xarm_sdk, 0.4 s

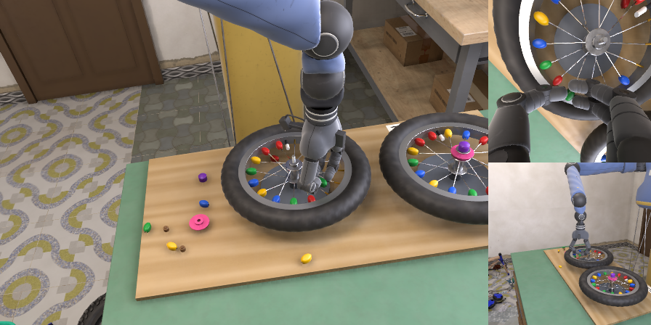R 730 -81 115, -3 -1 -100, -71 70 2, 4, tips 0 -15 159, 15 7 158, -15 15 161. Camera 1360 -312 789, -74 9 -67, 22 97 -11
arm.set_servo_cartesian([729.9, -81.1, 115.0, 179.1, -1.7, -134.3])
arm.set_gripper_position(22)
arm.move_thumb(0.0, -15.3, 158.6)
arm.move_index(15.2, 7.0, 158.2)
arm.move_middle(-15.2, 15.3, 160.8)

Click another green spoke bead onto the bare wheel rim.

arm.set_servo_cartesian([737.3, -65.0, 111.5, 179.2, -1.2, -131.5])
arm.set_gripper_position(0)
arm.move_thumb(0.0, -11.4, 156.5)
arm.move_index(15.2, 6.8, 158.0)
arm.move_middle(-15.2, 9.1, 157.7)
